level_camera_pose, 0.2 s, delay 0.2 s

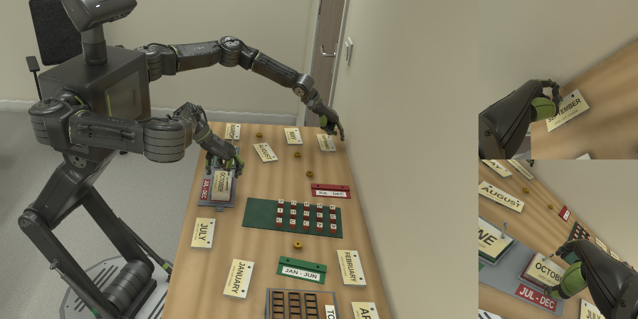R -25 810 1158, 0 100 -4, 100 -1 -7, 72, tips 15 3 125, 24 90 126, 7 90 125, -10 41 60, -22 40 54. L 351 843 1456, -1 100 0, -100 -1 0, 0, tips 32 -78 94, 29 -110 121, 5 -41 64, -10 -37 58, -22 -37 55. Base. Camera 880, 2 55 84, 100 -3 0
R494702539500600496600499493072t500500500i500500500m500500500r500500500l500500500 L588711614499600500400499500000t500500500i500500500m500500500r500500500l500500500 B500500500

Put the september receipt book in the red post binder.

R489688520499600497598500482073i500501500r500500504l500499504
